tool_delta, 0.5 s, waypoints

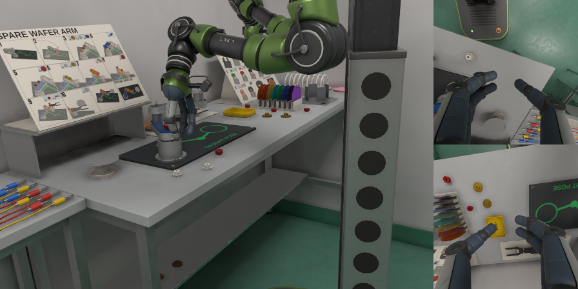R 135 173 1576, 0 100 0, -60 0 -80, 32, tips 0 -25 145, 12 24 147, -12 24 147. L -103 265 965, 0 100 -1, -37 -1 -93, 29, tips 0 24 145, 12 -23 146, -12 -22 146. Base. Camera 403, -2 30 95, 100 6 0

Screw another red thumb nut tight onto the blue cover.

R500500500500500500499t500501500i500500500m500500500 L495287568501499551499t500499499m500500500 B500500500
